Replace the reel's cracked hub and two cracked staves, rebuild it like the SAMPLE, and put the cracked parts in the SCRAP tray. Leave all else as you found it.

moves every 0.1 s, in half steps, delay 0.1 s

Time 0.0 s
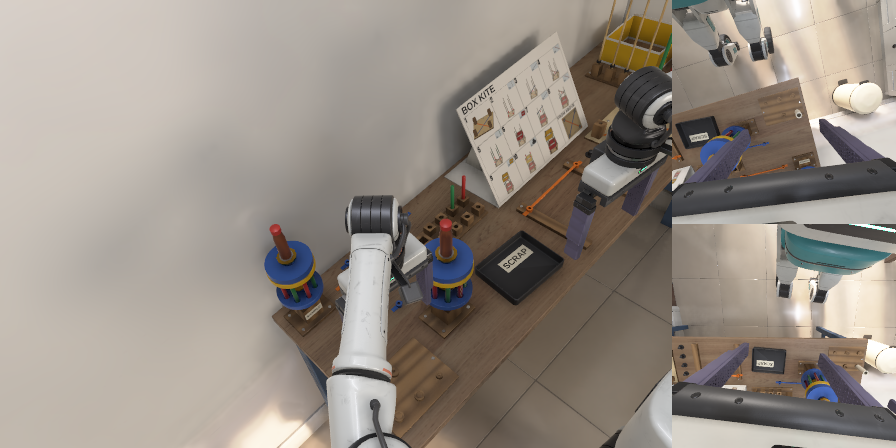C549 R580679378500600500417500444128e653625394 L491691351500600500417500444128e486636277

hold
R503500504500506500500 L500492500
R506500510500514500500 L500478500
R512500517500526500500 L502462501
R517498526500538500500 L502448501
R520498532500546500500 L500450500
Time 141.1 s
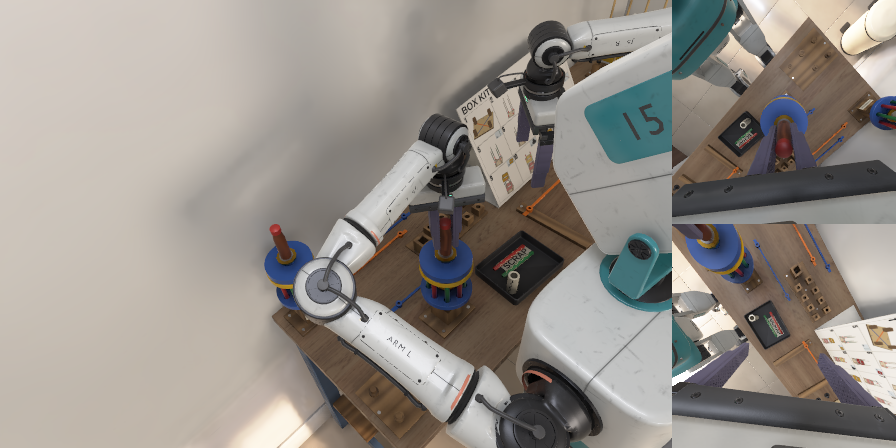C549 R568695440500600500502500600128e643628431 L519701397501600500401501511024e470651343

L500500500501524503500
hold
L500500500500492500500
L500500500500454500500
L500500500500414500500e502480492
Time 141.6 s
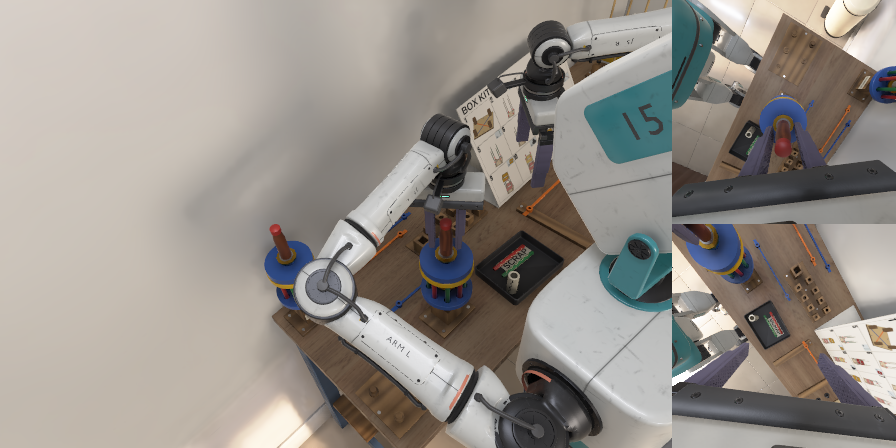C549 R568695440500600501502500600128e643628431 L519701397500600500401500515039e471652343

L500500500500396500500
L500500500502392501500
L500500500502392501500
L500500500501394498500e505474489
L500500500501394498500
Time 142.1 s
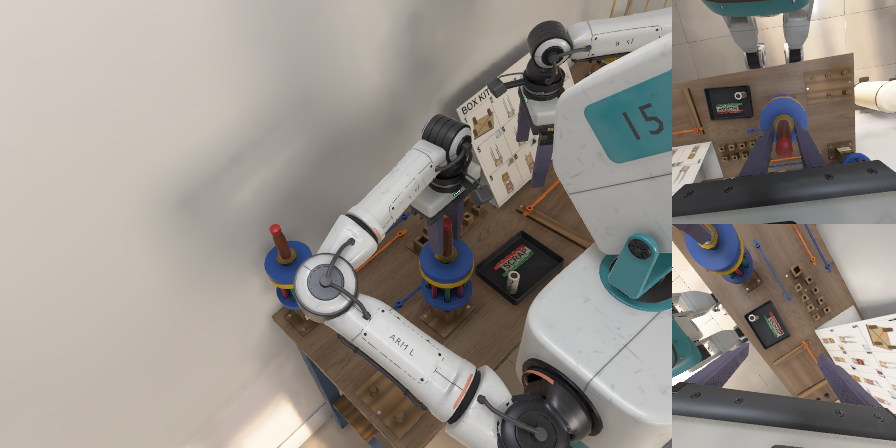C549 R568695440500600501502500600128e643628431 L519702397499600500432499427039e471646341

L500500500500392500500
L500500500500392500500
L500498500502394501500
L500500500502394501500e510472489
L500500500500394500500
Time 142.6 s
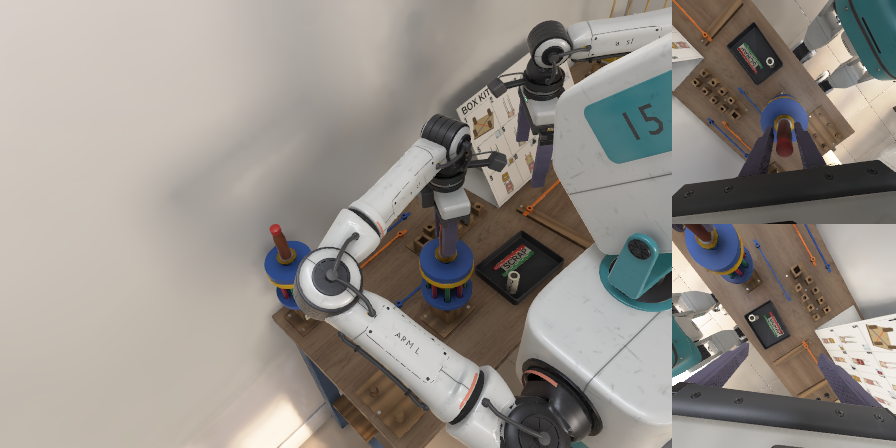C549 R568695440500600500502500600128e643628431 L519702397499600500535500406039e474638338

L502500501501392498500
L500500500502392501500e512470488
L498500499500394500500
L500498500500394500500
L500500500502392501500
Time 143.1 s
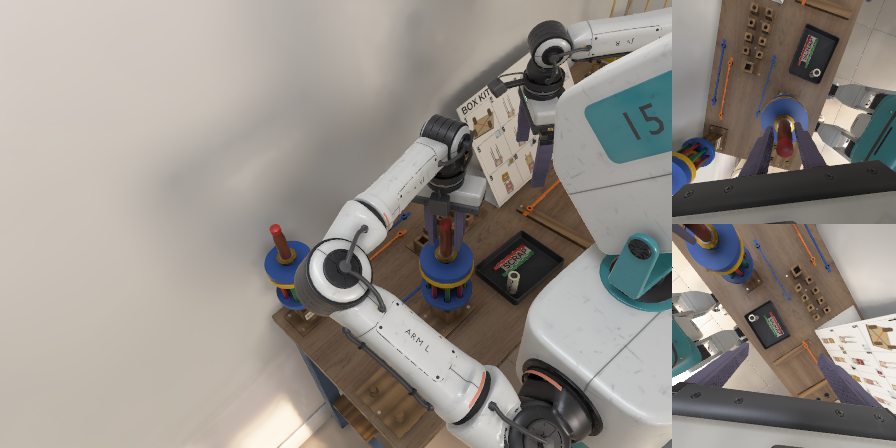C549 R568695440500600501502499600128e643628431 L519701397500600500595500470039e476632336

L500500500502394501500e521466488
L503500499500394500500
L502498501500392500500
L500500500502392501500
L498500499502394501500
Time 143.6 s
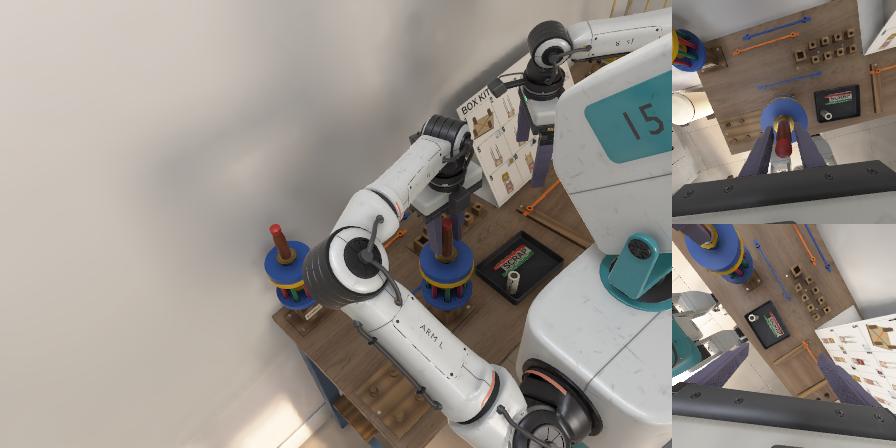C549 R568695440500600500502500600128e643628431 L519701397500600500576500565039e481624333

L500500500500394500500e531468491
L500500500500394500500
L500500500500394500500
L500500500500398500462
L500500500500418500500
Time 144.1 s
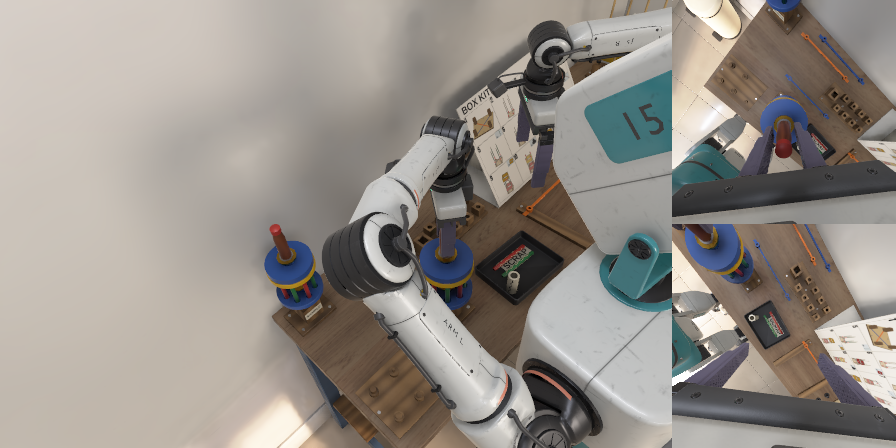C549 R568695440500600500502500600128e643628431 L519702397500600500477500597039e491615330

L500500500502444501500
L500500500500472500500
L499500502500492500500
hold
L500500500
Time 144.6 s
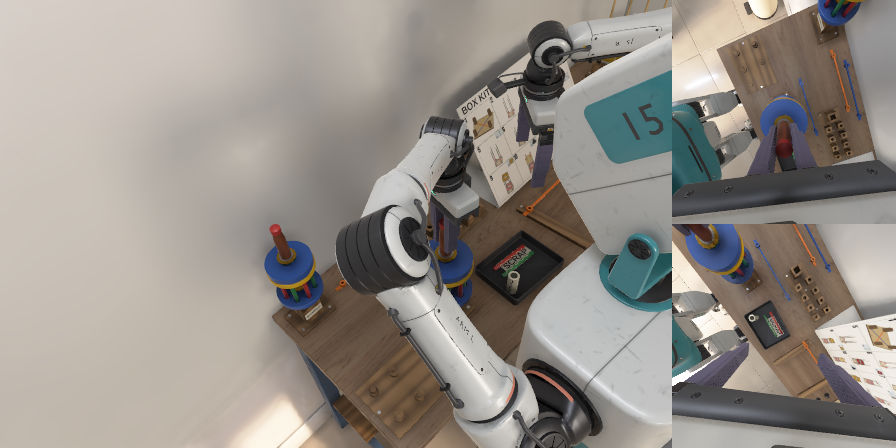C549 R568695440500600501502499600128e643628431 L519702397500600500452500588024e494613330

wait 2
L500500500500524500500
L500500500500550500500
L500500500500576500500e478516505
L500500500500596500500
L500500500500604500500
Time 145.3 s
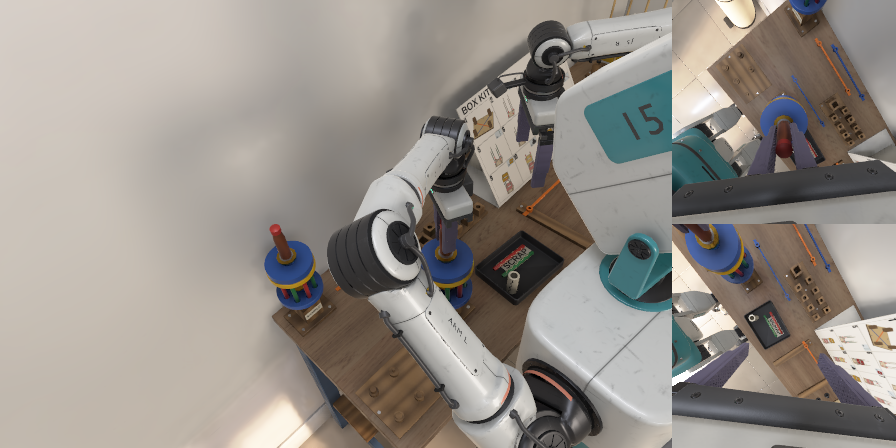C549 R568695440500600500502500600128e643628431 L519702397500600500485500599024e491615330

L498500499500606500500
L498500499498606499500
L500500500497606501500
L500500500499606502500e480526510
L498500499500606500500
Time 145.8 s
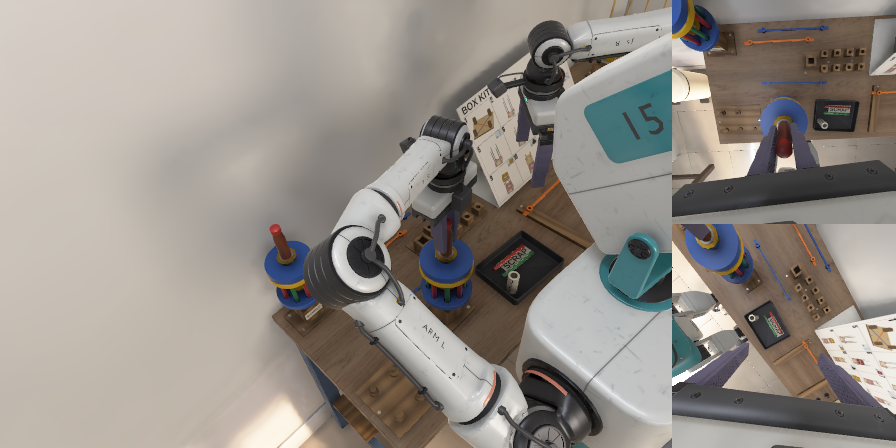C549 R568695440500600500502500600128e643628431 L519702397500600500581500559024e480625333

L498500499497606501500
L500500500499606502500
L500500500499606502500e489524510
L498500499499606502500
L498500499499606502500
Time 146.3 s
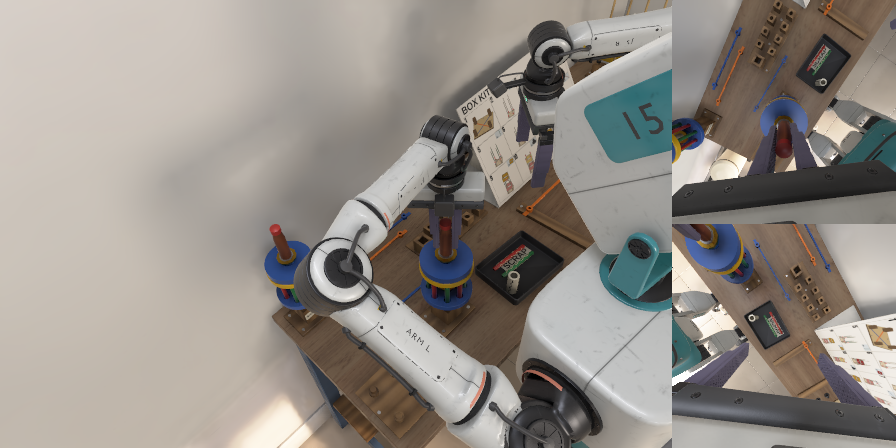C549 R568695440500600500502500600128e643628431 L520702397500600500593500464024e475633336

L498500499499606502500
L498500499499606502500e493520510
L498500499499606502500
L498500499499606502500
L500500500499606502500
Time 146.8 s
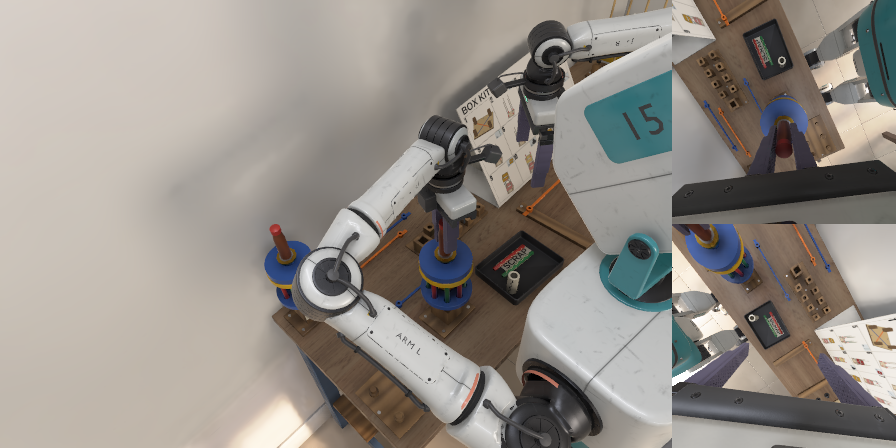C549 R568695440500600501502499600128e643628431 L519702397501600500529500404024e473639338

L500500500499608502500e498518513
L500500500501608503500
L498500499501606503500
L497500501501606503500
L499500502501606503500
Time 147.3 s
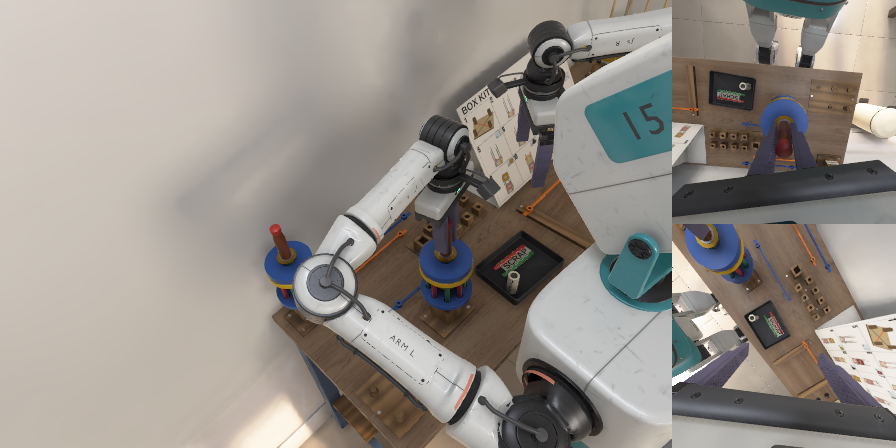C549 R568695440500600501502499600128e643628431 L519702397501600500435500424024e471646340

L499500502501606503500e500514509
L499500502501606503500
L499500502501600503514
L500500500502562501500
L500500500502522501500
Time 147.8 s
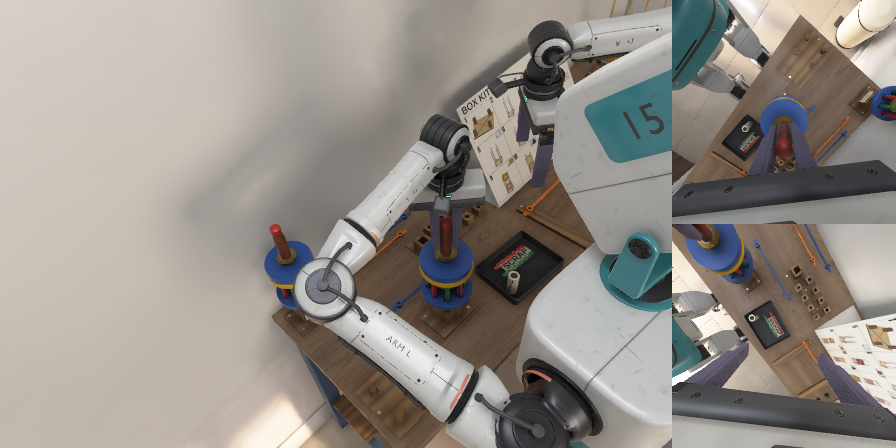C549 R568695440500600501502499600128e643628431 L519702397500600499402500518024e470652343

hold
L500500500499492502500
L500500500500454500500
L500500500500414500500e502482492
L500500500500396500500
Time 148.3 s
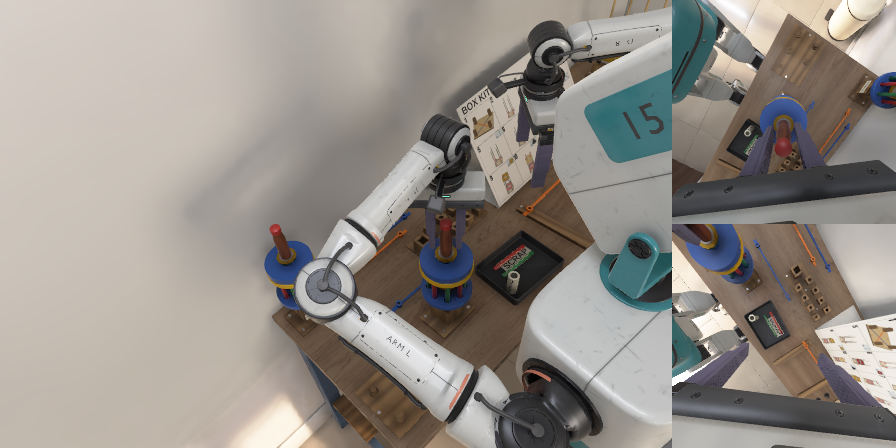C549 R568695440500600500502500600128e643628431 L519702397500600500400500498038e471650342

L500500500502394501500
L500500500502394501500e503474488
L500500500500392500500
L500500500500392500500
L500500500500394500500
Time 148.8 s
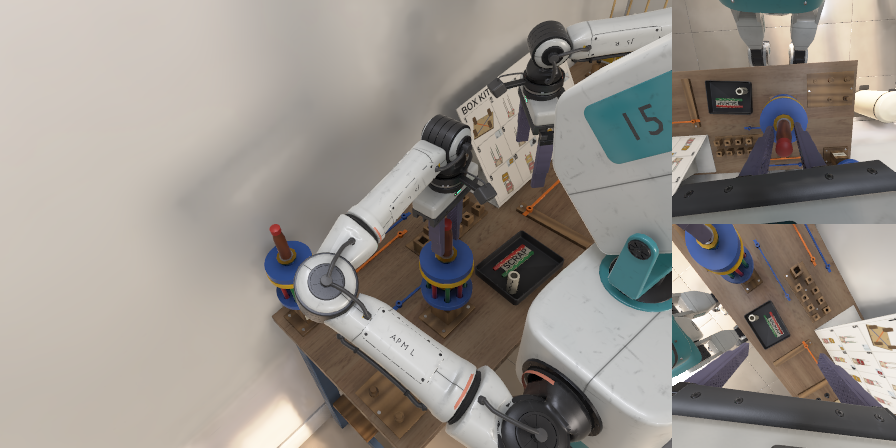C549 R568695440500600500502500600128e643628431 L519702397500600500448499415038e472644340

L500500500500394500500e505474489
L500500500502392501500
L500500500502392501500
L500500500503394499500
L500500500501394498500e511472487
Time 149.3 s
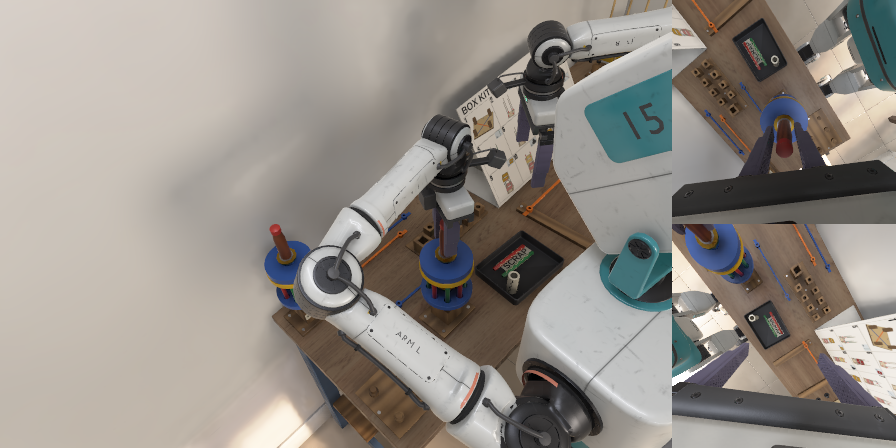C549 R568695440500600501502499600128e643628431 L519702397499600500535500406038e473639338

L500498500500394500500
L500498500500394500500
L500500500502392501500
L500500500502392501500
L500500500500394500500e520468490
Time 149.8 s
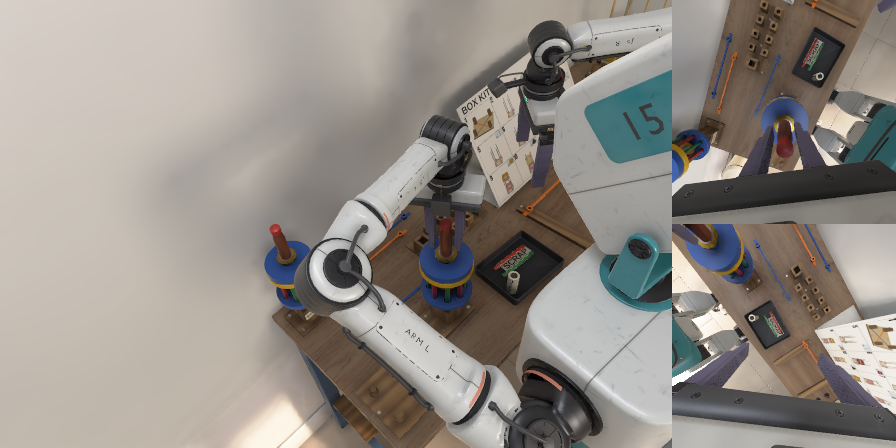C549 R568695440500600500502500600128e643628431 L519702397500600500600500490038e477630335

L500500500500394500500
L500500500502394501500
L500500500502394501500
L500498500500392500500
L500498500500392500500e531466491
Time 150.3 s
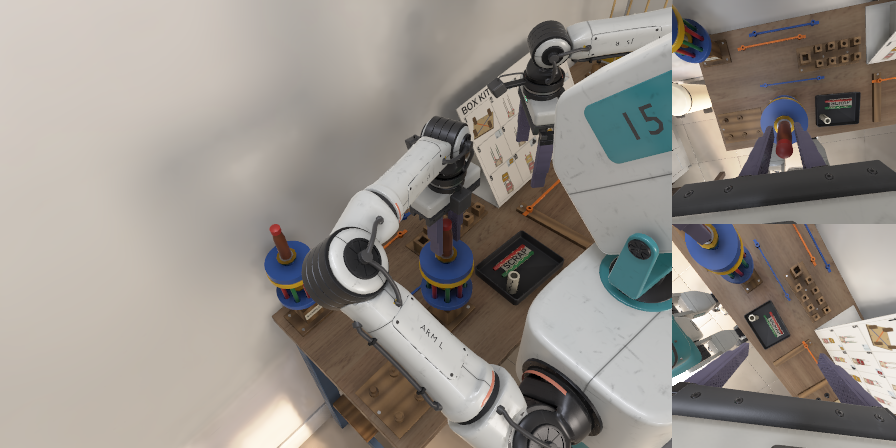C549 R568695440500600500502500600128e643628431 L519702397500600500562500579038e483622332

L500500500500394500500
L500500500500394500500
L500500500500398500462
L500500500502418501500
L500500500502444501500
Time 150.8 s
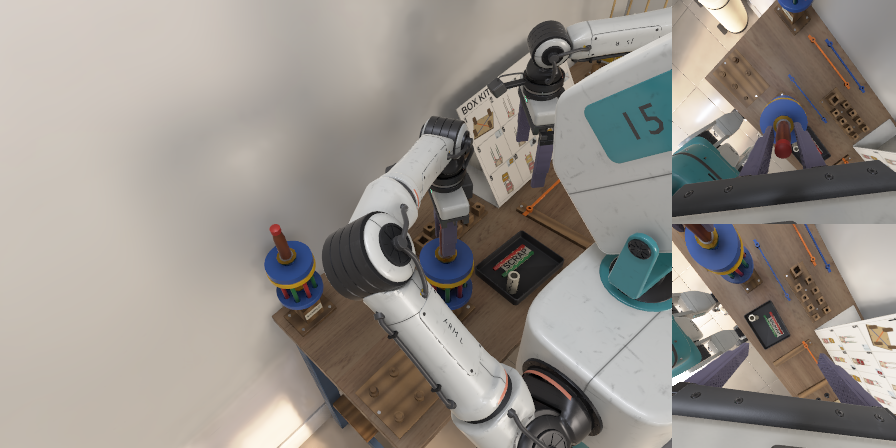C549 R568695440500600500502500600128e643628431 L519702397500600500469500595038e492614330

L500500500500472500500
hold
hold
hold
hold
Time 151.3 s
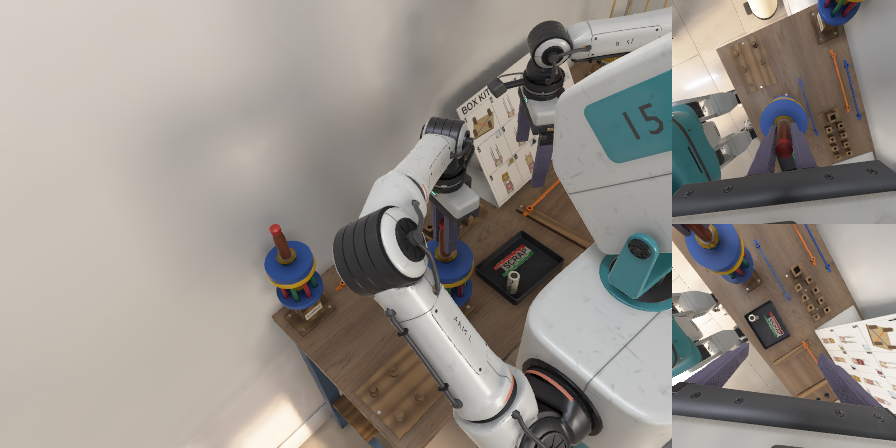C549 R568695440500600500502500600128e643628431 L519702397500600500452500588024e493613330

L500500500500524500500
L500500500500550500500
L500500500500576500500e478518505
L500500500500596500500
L500500500498604499500
